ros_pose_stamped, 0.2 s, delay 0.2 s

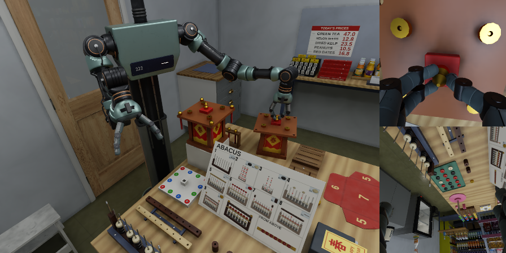R 541 -238 399, 56 0 -83, 0 100 0, 126, tips 0 -75 146, 12 74 147, -12 74 147. L 497 522 220, -7 -4 -100, 80 59 -8, 7, tips 0 11 145, 12 -13 147, -12 -13 148. Base. Camera 1142 -350 795, -76 39 -52, 50 86 -8
right_pose: {position: {x: 0.5410, y: -0.2376, z: 0.3985}, orientation: {x: 0.000, y: 0.955, z: -0.001, w: 0.295}}
right_gripper: {position: 0.1261}
right_thumb: {thumb_x: 0.0000, thumb_y: -0.0749, thumb_z: 0.1456}
right_index: {index_x: 0.0115, index_y: 0.0737, index_z: 0.1467}
right_middle: {middle_x: -0.0115, middle_y: 0.0737, middle_z: 0.1467}
left_pose: {position: {x: 0.4974, y: 0.5224, z: 0.2198}, orientation: {x: -0.451, y: -0.891, z: 0.034, w: 0.024}}
left_gripper: {position: 0.0070}
left_thumb: {thumb_x: 0.0000, thumb_y: 0.0112, thumb_z: 0.1450}
left_index: {index_x: 0.0115, index_y: -0.0133, index_z: 0.1473}
left_middle: {middle_x: -0.0115, middle_y: -0.0126, middle_z: 0.1477}
base: {forward: 0.0000, left: 0.0000, turn_left: 0.000}

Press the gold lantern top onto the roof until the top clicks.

right_pose: {position: {x: 0.5409, y: -0.2379, z: 0.3981}, orientation: {x: 0.000, y: 0.955, z: -0.001, w: 0.295}}
right_index: {index_x: 0.0115, index_y: 0.0736, index_z: 0.1468}
right_middle: {middle_x: -0.0115, middle_y: 0.0736, middle_z: 0.1468}
left_pose: {position: {x: 0.4969, y: 0.5219, z: 0.2197}, orientation: {x: -0.451, y: -0.892, z: 0.033, w: 0.023}}
left_gripper: {position: 0.0216}
left_thumb: {thumb_x: 0.0000, thumb_y: 0.0195, thumb_z: 0.1451}
left_index: {index_x: 0.0115, index_y: -0.0200, index_z: 0.1470}
left_middle: {middle_x: -0.0115, middle_y: -0.0201, middle_z: 0.1474}
base: {forward: -0.0001, left: -0.0001, turn_left: 0.001}
